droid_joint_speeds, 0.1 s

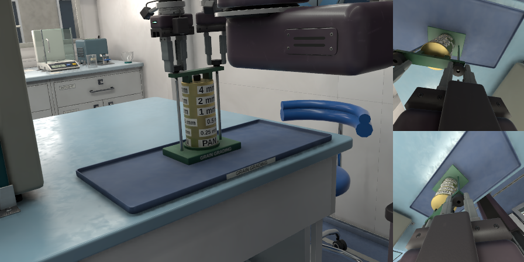R joints -16 25 38 75 0 42 51, 478 -74 246, 0 0 -100, -58 -81 0, 27. L joints -17 31 27 82 0 40 -163, 477 59 244, 0 0 -100, 0 100 0, 27. Torso joints 860. Base. Camera -346 617 351, 77 -57 -27, -61 -79 -6

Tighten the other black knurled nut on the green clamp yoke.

[0.02, 0.08, -0.06, -0.06, 0.04, 0.12, -1.77, 0.59, 0.00, 0.00, 0.00, 0.00, -0.01, 0.00, 1.74, 0.60, 0.000, 0.000, 0.000, 0.00]
